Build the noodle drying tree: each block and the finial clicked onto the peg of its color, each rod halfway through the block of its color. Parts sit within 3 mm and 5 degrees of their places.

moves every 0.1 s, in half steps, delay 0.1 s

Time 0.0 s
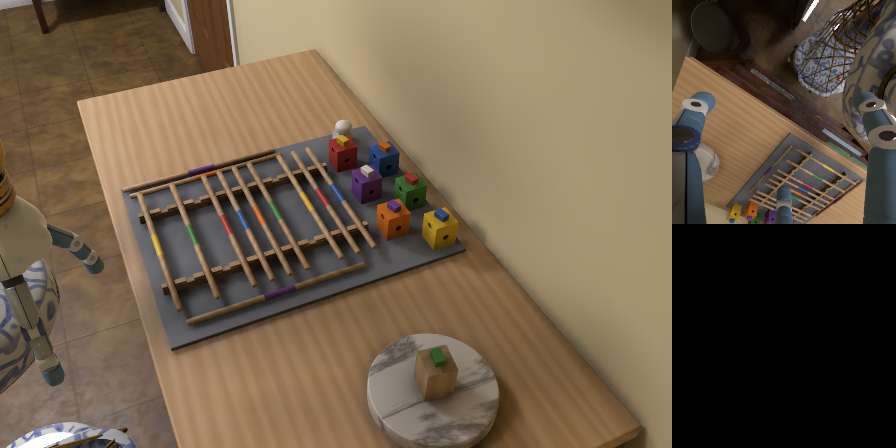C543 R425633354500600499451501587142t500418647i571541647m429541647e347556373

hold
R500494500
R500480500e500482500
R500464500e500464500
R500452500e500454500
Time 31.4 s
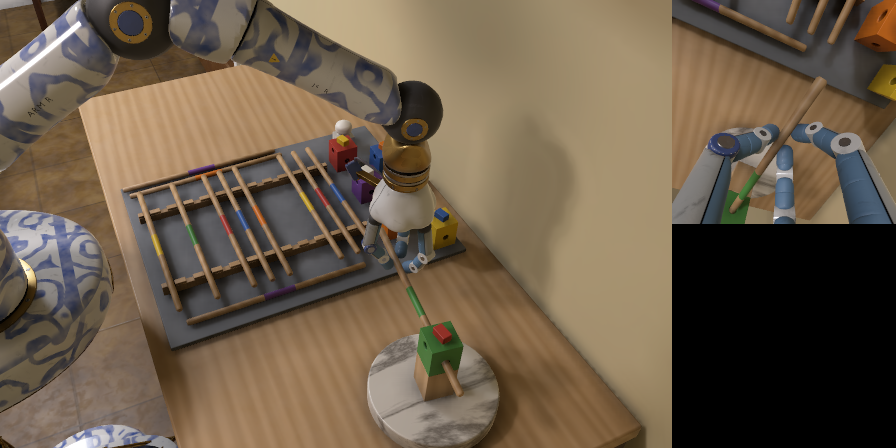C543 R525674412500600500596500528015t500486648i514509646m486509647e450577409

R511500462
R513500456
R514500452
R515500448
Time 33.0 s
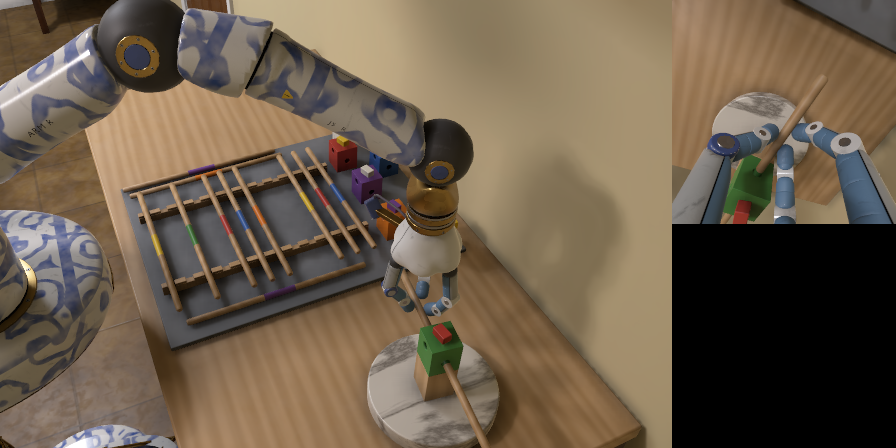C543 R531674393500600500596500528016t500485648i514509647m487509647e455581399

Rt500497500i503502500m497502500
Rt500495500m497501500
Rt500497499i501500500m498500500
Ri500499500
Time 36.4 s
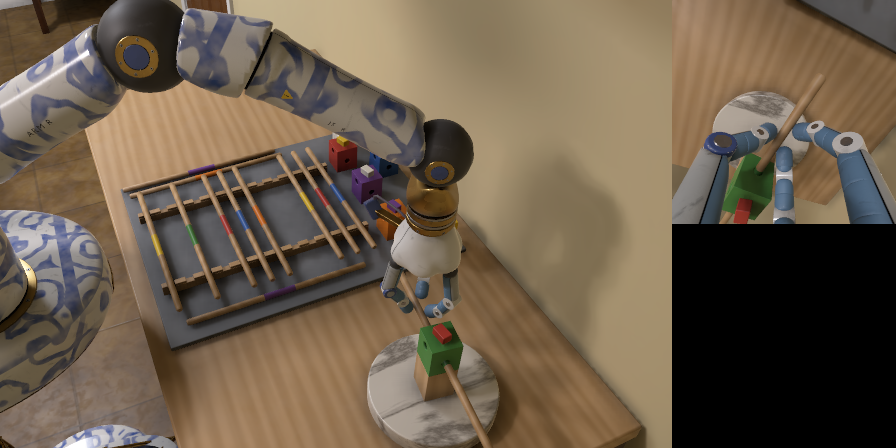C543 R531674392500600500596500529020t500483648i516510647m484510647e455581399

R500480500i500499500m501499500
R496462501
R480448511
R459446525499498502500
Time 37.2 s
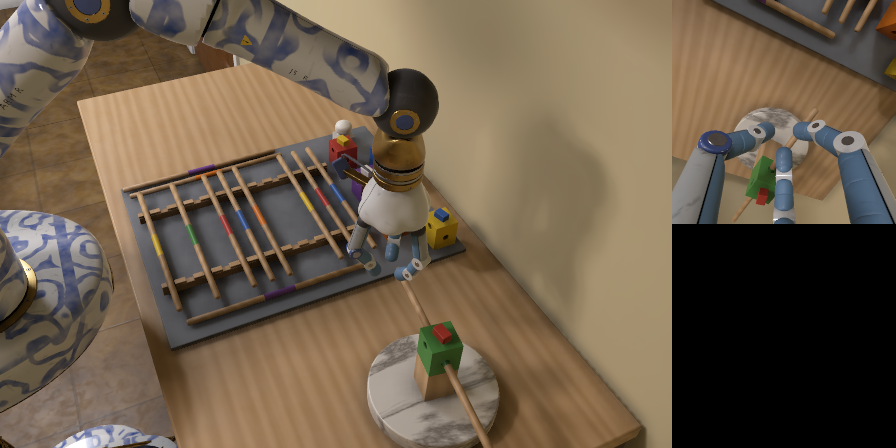C543 R520662399499600499596501529022t500481647i517510647m484510647e443566403

R395512565498496506500
R395516567498494508500
R395520567498494508500
R395522565498496508500
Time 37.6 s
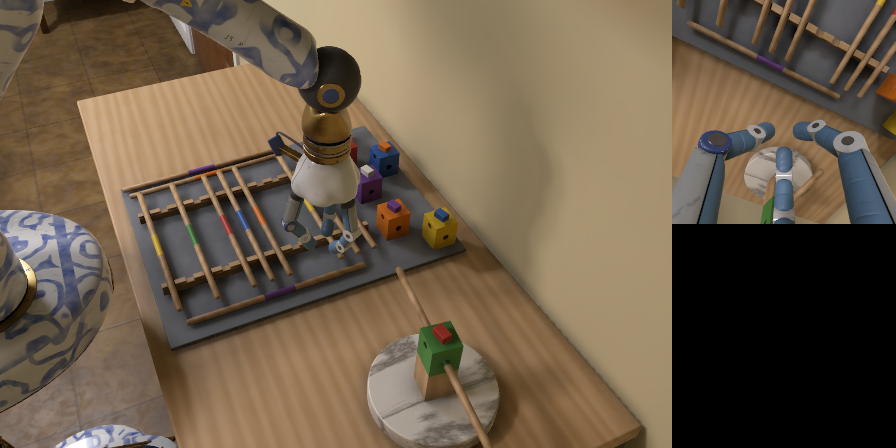C543 R495664414496600498594504533022t500481647i517510647m484510647e430557409

R395524565498496508500
R398528563498494508500
R398532563498494506500
R400534562498496506500
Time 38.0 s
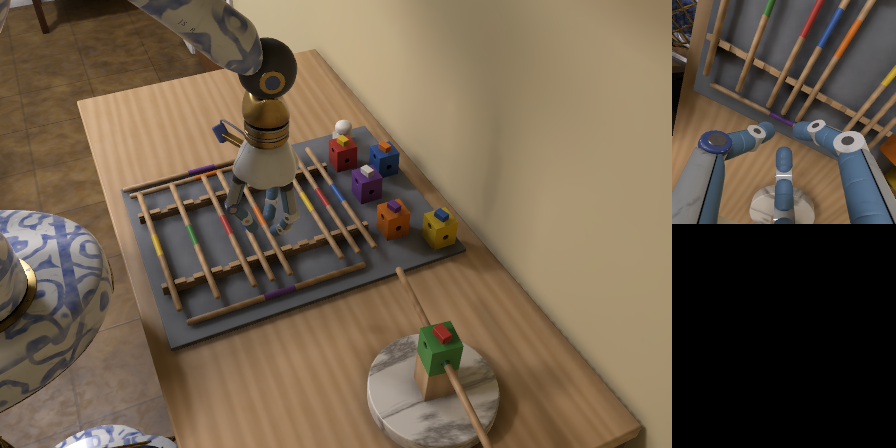C543 R474669428492600496593509536022t500481647i517510647m484510647e420552413

R400538562498496506500
R405544559500496506500
R418548551
R434548541501498502500
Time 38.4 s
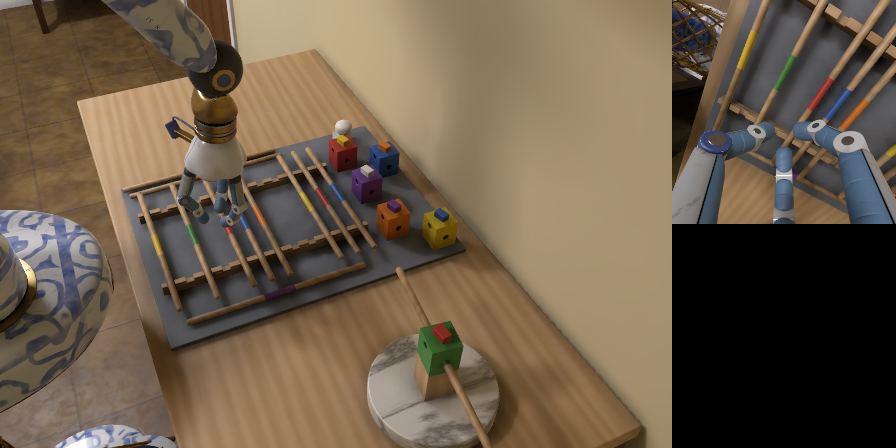C543 R453677441489599494591512539022t500481647i517510647m484510647e415552419

R459542525499498502500
R480532513
R493518504
hold
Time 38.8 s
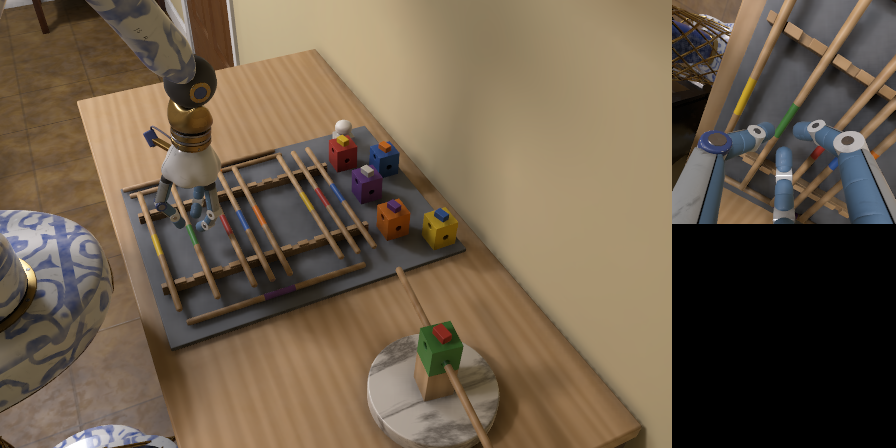C543 R443686447488599494590514540022t500481647i517510647m484510647e415555425

R500500500
hold
R502504501
R502518501
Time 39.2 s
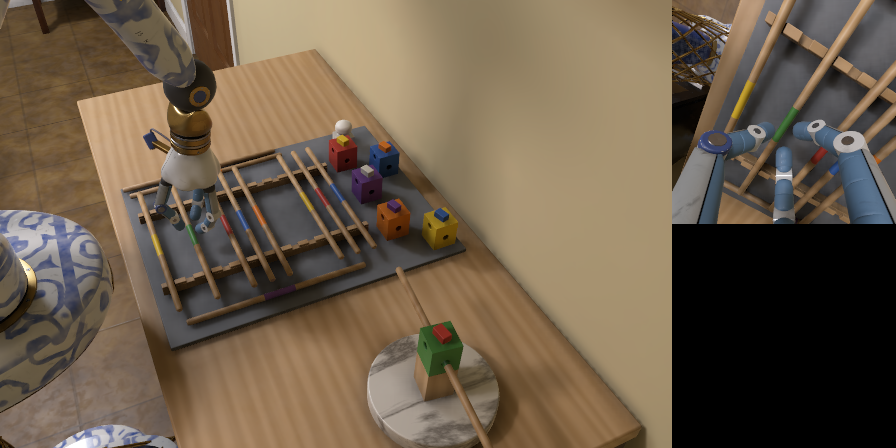C543 R443687447488599494591514540022t500481647i517510647m484510647e415556426

R501534502502500501500
R499536502
R500530500
hold
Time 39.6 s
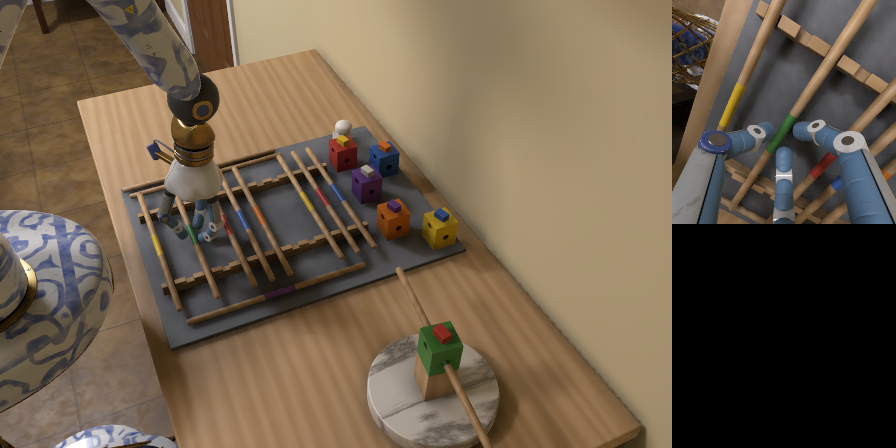C543 R443693448487599495590514540022t500481647i517510647m484510647e419559428

R500504500
hold
hold
R500500500t500503501i497498500m503498500
hold
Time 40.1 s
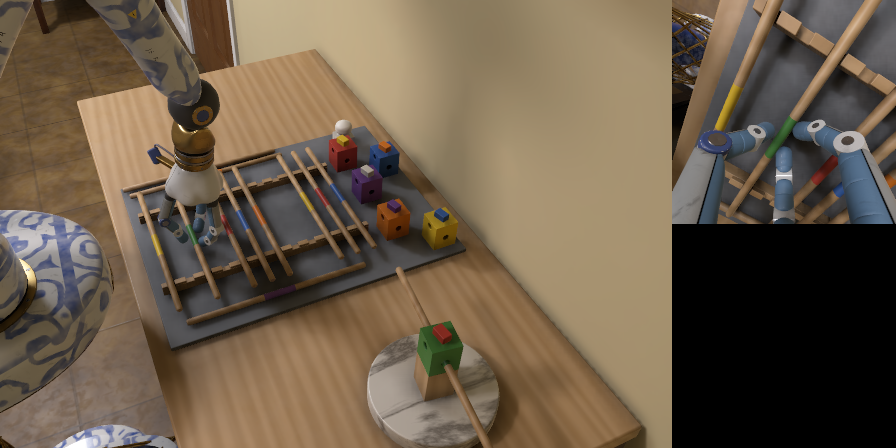C543 R443695448487599495590514540022t500481647i517510647m484510647e420560429

Rt500503501
Rt500505499
Rt500506499
Rt500506499i499499500
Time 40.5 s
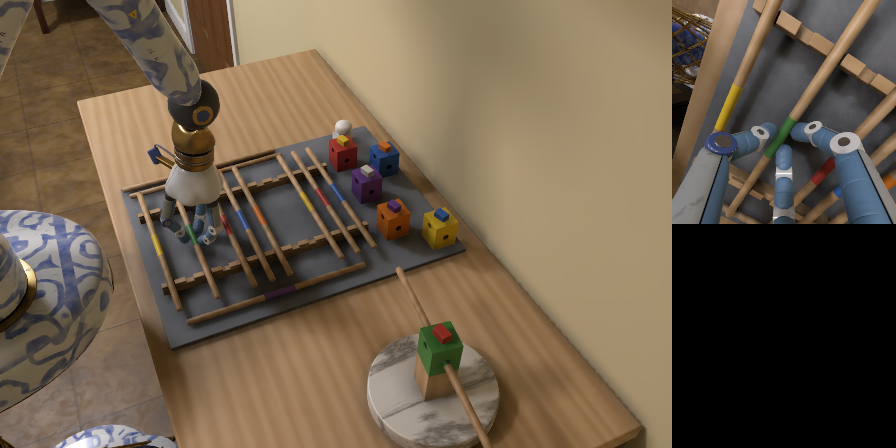C543 R443695448487599495590514540016t500484648i514508647m486508647e420560429

Rt500507498i498498499
Rt500508497m501497499
Rt500509496i497496499m502496499
Rt500509495i497495498m502494498
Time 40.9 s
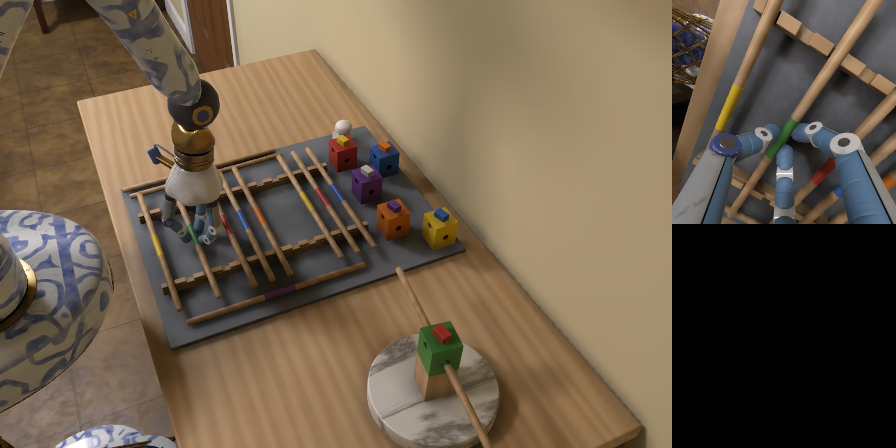C543 R443695448487599495590514540015t500487648i514509647m486509647e420560429

Rt500508496i497494499m502493498
hold
R500498500t500501500i500499500m500499500
R500484500
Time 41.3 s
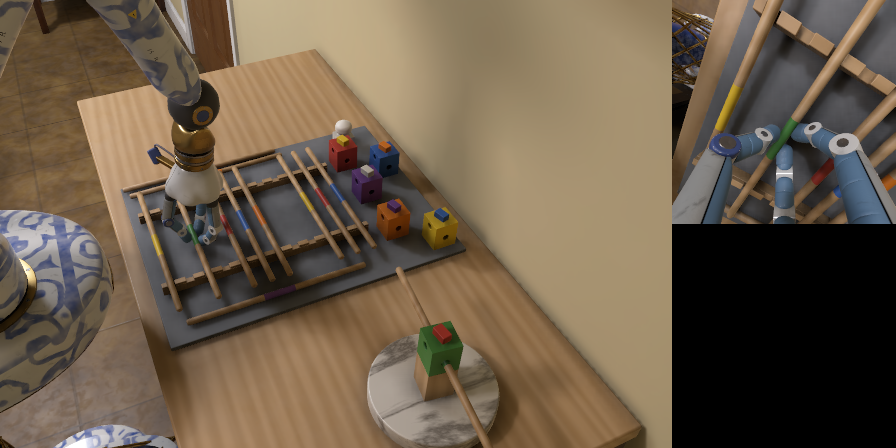C543 R443695448487599495590514540014t500487647i513509647m486509647e420560429

R500470500
R501460496500498500500t500502499
R503456489500494500500
R511452470502488501500
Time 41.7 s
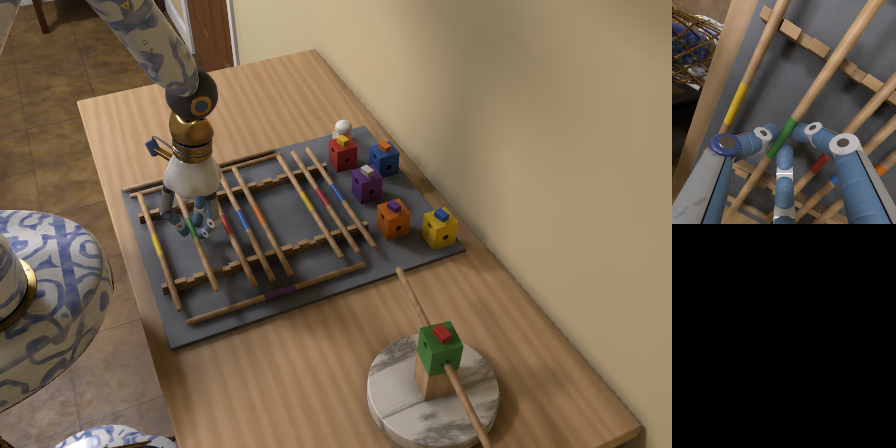C543 R443690448487599495590514541015t500486648i514509647m486509647e417557427

R520452446504480501500
R529456417504468499500
R537462396505458497500
R541470383505450497500
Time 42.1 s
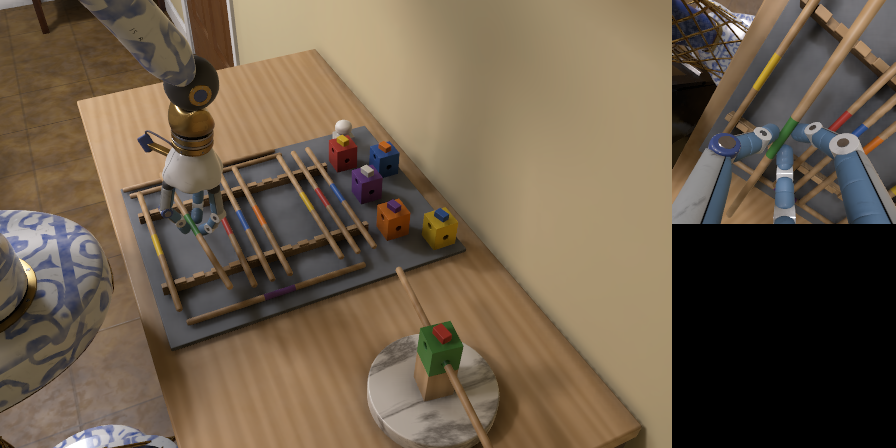C543 R447680437488599496583512554015t500486648i514509647m486509647e414550416

R545476378507446498500
R547480378507442498500
R547484378506438495500
R549488377504436495500
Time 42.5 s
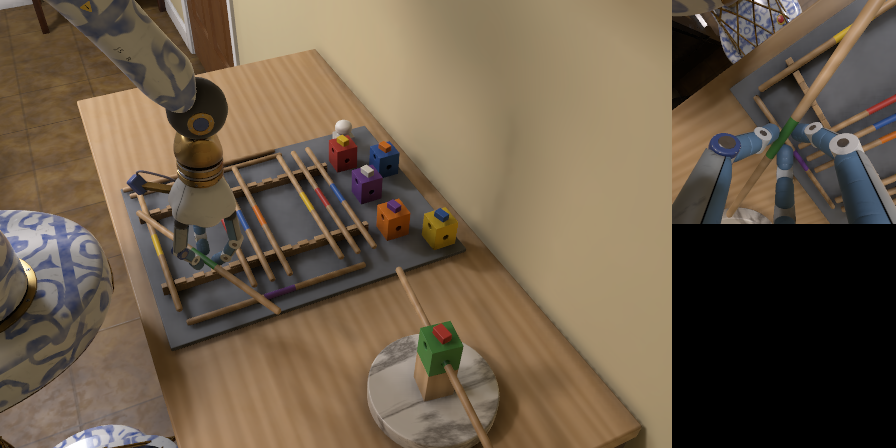C543 R456674412491600498558507582015t500486648i514509647m486509647e414546401

R551490378504436495500
R553490378504438495500e521506458
R554492381504442495500e525510459
R560494384501446496500
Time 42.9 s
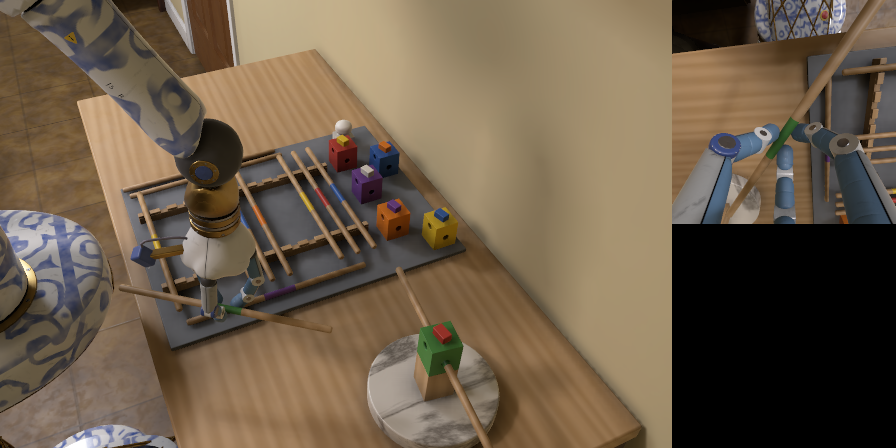C543 R466672387496600499516502599015t500486648i514509647m486509647e417546390

R565494386501450496500
R568496405501460496500
R569498431499470496500
R559498463499482496500
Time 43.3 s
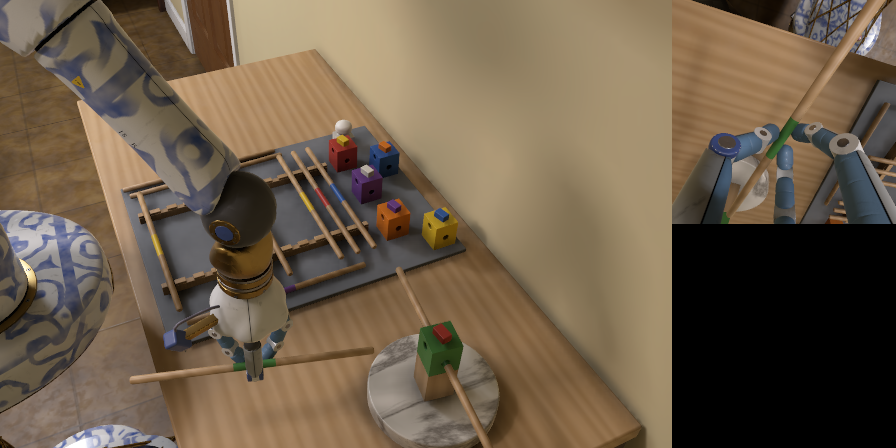C543 R479670364498600500481500598015t500486648i514509647m486509647e424550381

R545500490
R524500503499498498500
hold
hold
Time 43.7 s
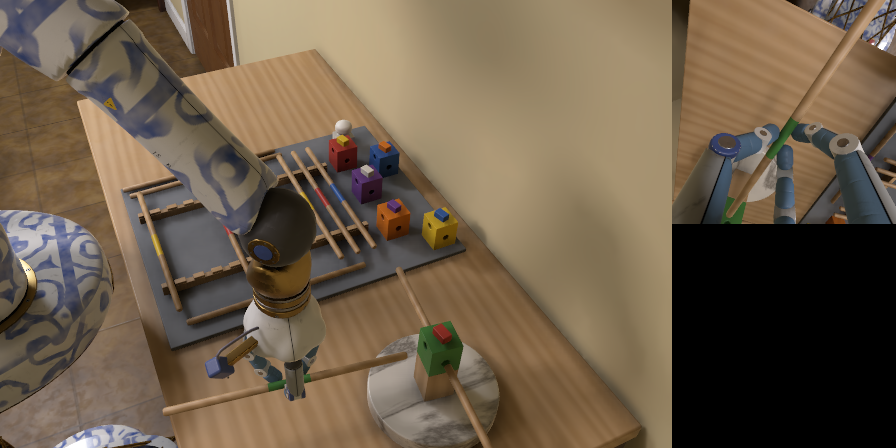C543 R488670360499600500473500596015t500486648i514509647m486509647e430554378

hold
R513496506
R523494513499500502500
R525494514
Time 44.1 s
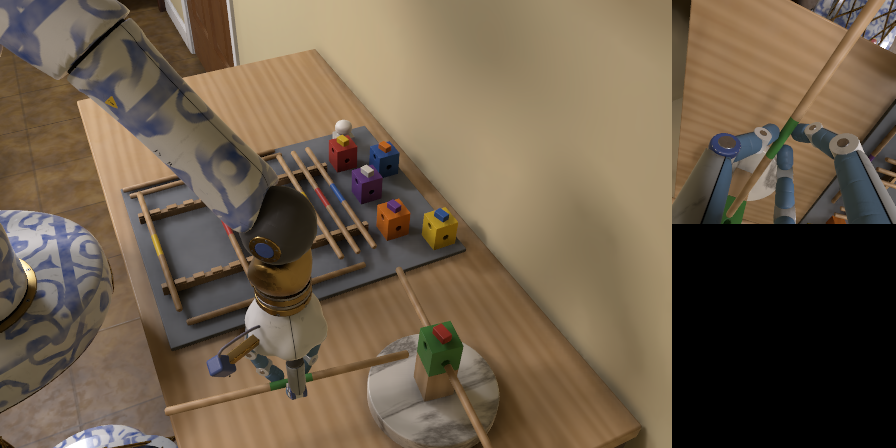C543 R489670360500600499473501596015t500486648i514509647m486509647e430554378

R520498510
R515502507
R513504506
R511502505
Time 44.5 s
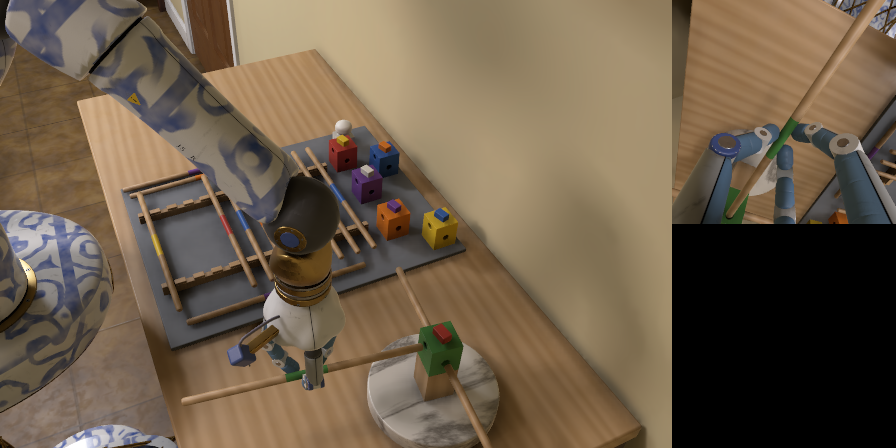C543 R493670362499600499473501596015t500486648i514509647m486509647e433556379

R510500503
R506500502
hold
hold
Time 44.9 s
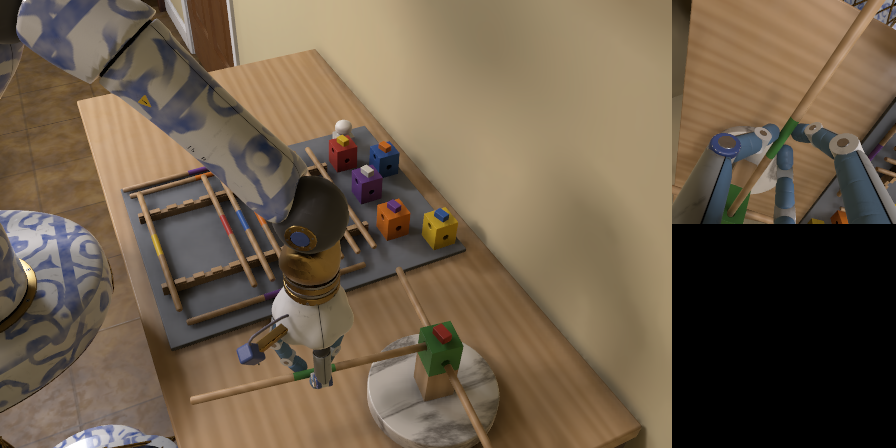C543 R495670363499600499472501596015t500486648i514509647m486509647e434557379

hold
R508498502
R515498505
R521500506
R529498509499500502500
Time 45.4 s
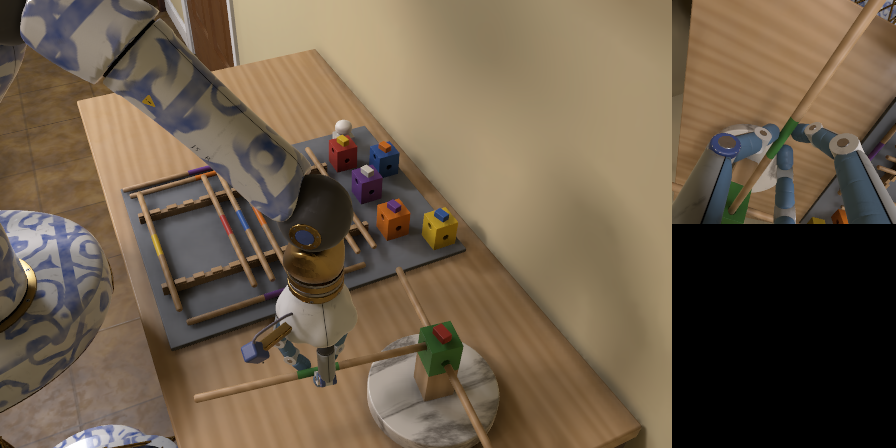C543 R497670364499600499472501596015t500486648i514509647m486509647e435557380

R538498511
R548500514
R554500514
R554500514
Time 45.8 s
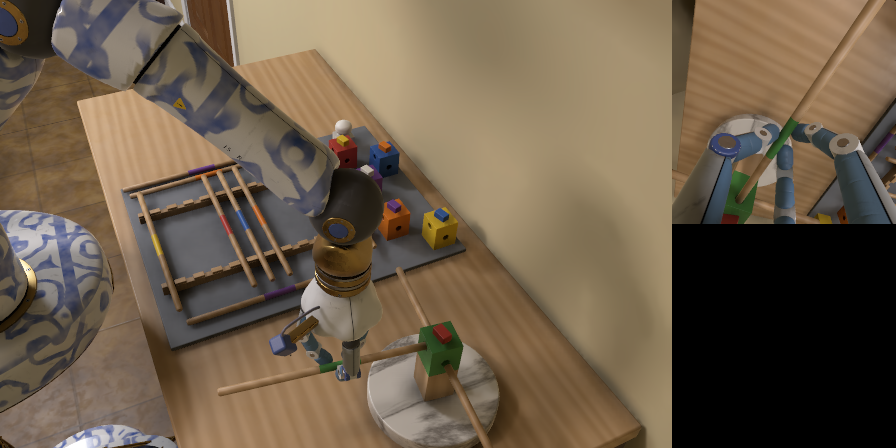C543 R503670365498600499472501596015t500486648i514509647m486509647e440562380

R548500514
R538500511
R521500506
hold
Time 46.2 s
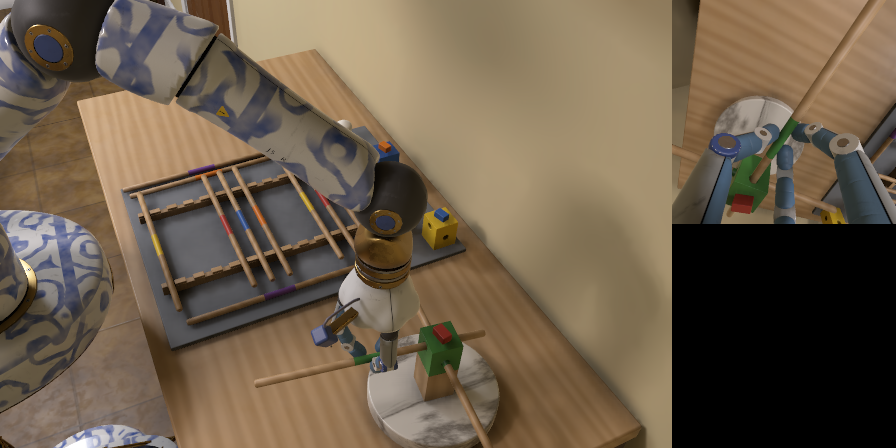C543 R515670368498600499473501596015t500486648i514509647m486509647e446568381

R500500500501500498500
hold
hold
R499498502
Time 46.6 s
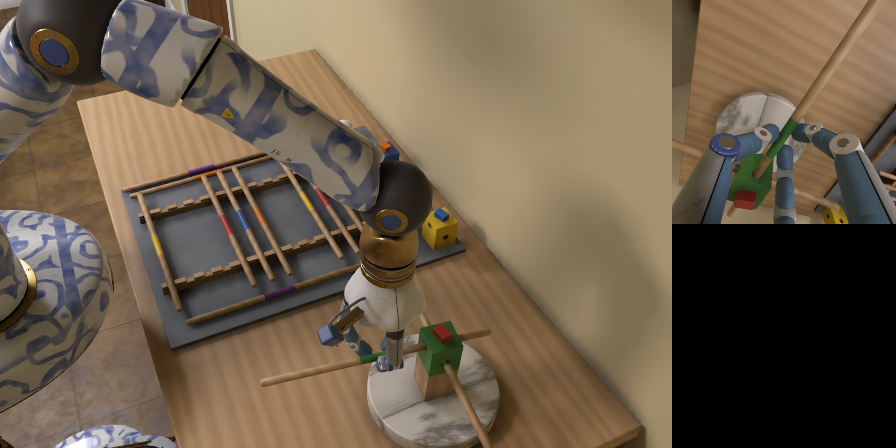C543 R516670369499600499473501596015t500486648i514509647m486509647e446568381

Rt500501500i500499500m500499500
Rt500499500i501500500m499500500
R496500499t500499500i501501500m499501500
R476502495t500498500i502501500m498501500
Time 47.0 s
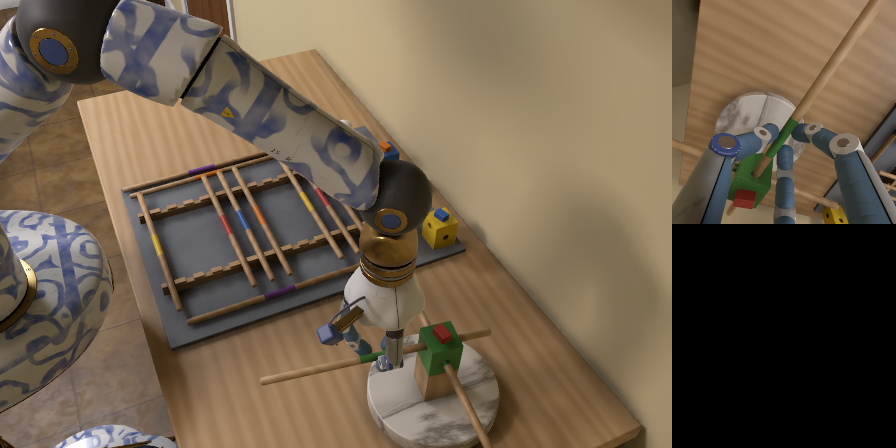C543 R515670369499600499473501596016t500485648i514510648m486509647e446568381

R453502488t500497500i503502500m497502500
R431502479t500494500i504502500m496502500
R420504476501500498500t500496499i502500500m498500500
R430504481i500499499m500499499
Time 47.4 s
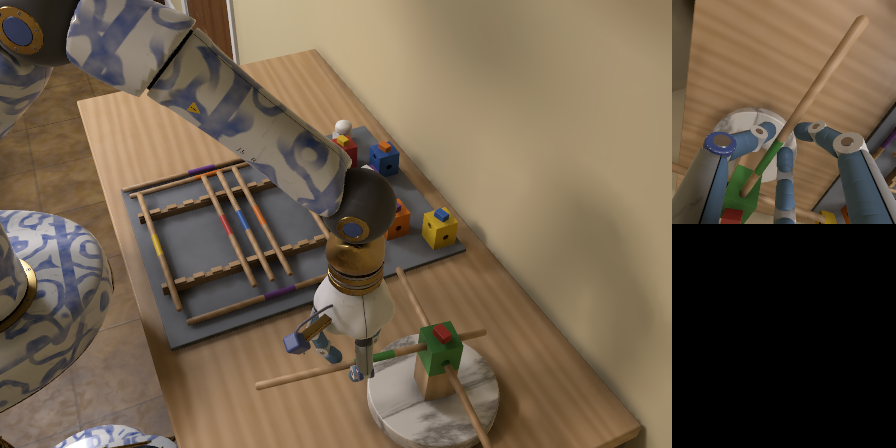C543 R505671366499600499473501596024t500481648i517511647m483511647e441563380

R450502487t500501498
R475500493t500501499
Ri500499500
hold
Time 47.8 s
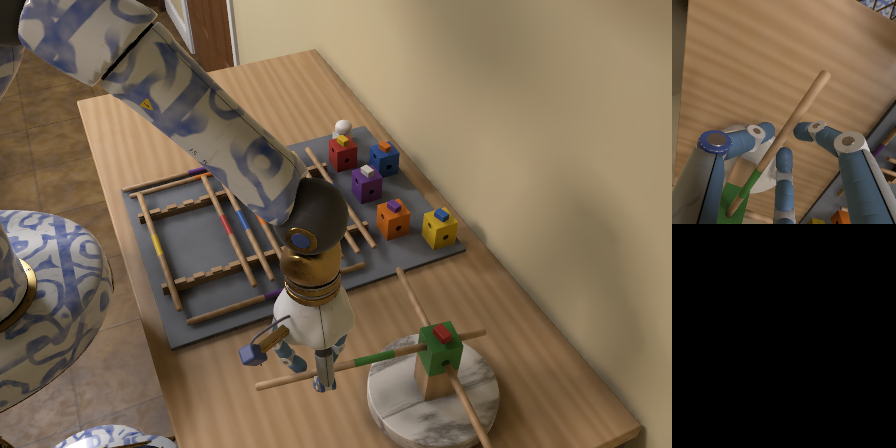C543 R496671364500600499472501596023t500481646i517510647m483510646e434557379

hold
hold
R494500498
R489502497
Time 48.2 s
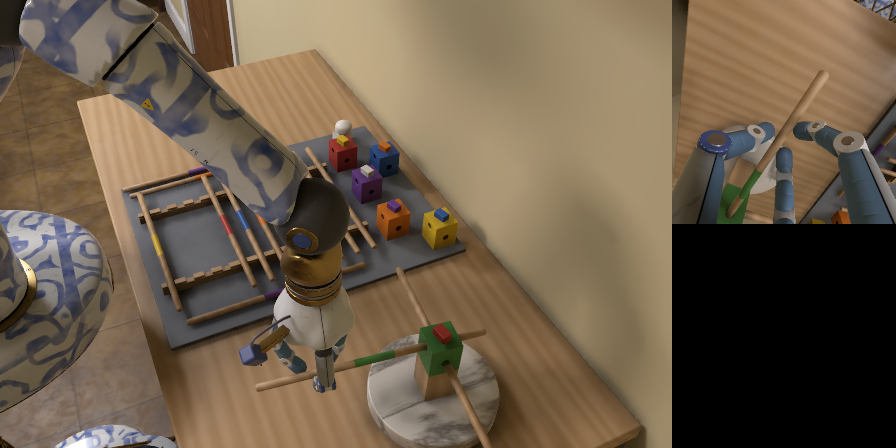C543 R496671364499600499472501596023t500481646i517510647m483510646e434557379

R489500497
hold
hold
hold
Rt500503501i497498500m502498500
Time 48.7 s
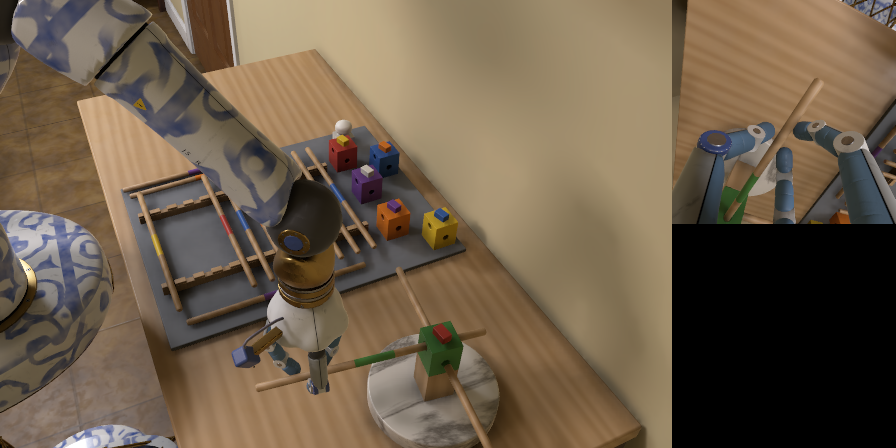C543 R494671363499600499472501596023t500481646i517510647m483510646e433557379

hold
Rt500503501i497498500
Rt500505500m502499500
Rt500505499
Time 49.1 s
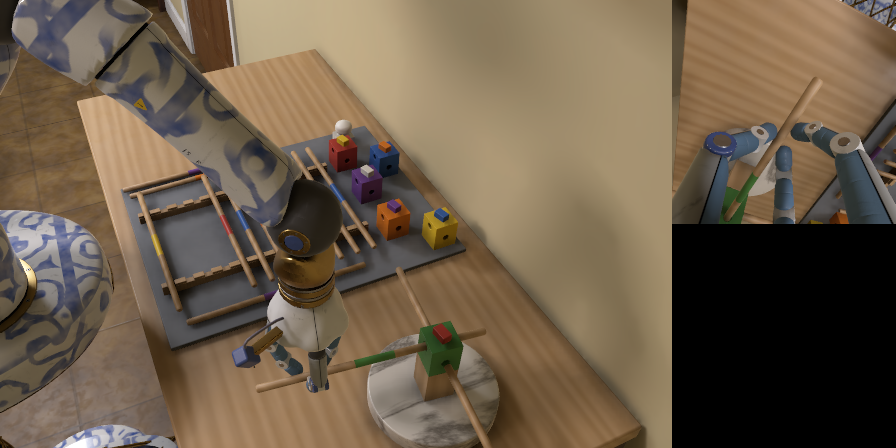C543 R494671363499600499472501596017t500483648i514508647m485508646e433557379

Rt500506498i499499499
Rt500507498i498498499m502498500
Rt500507497i497497498
Rt500508497i497496498m502497500
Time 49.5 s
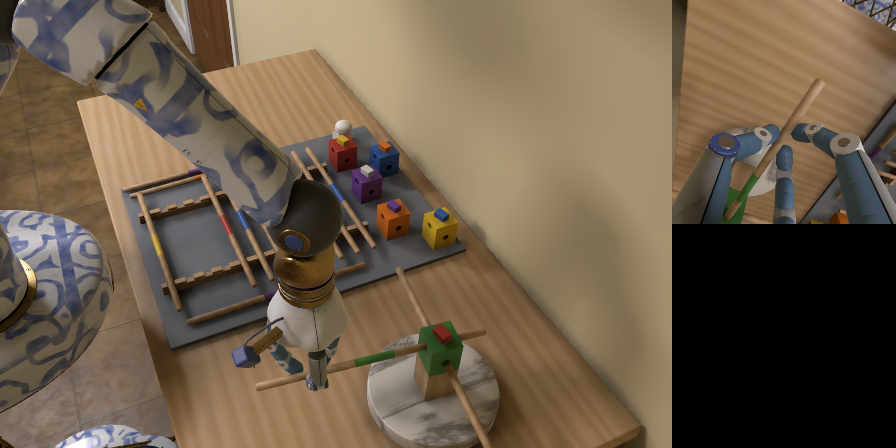C543 R494671363499600499472501596015t500487647i514509647m486509647e433557379

Ri497494498m502496500
Rt500508497i497493498m502495499
hold
Rt500501499i500498499m499499499
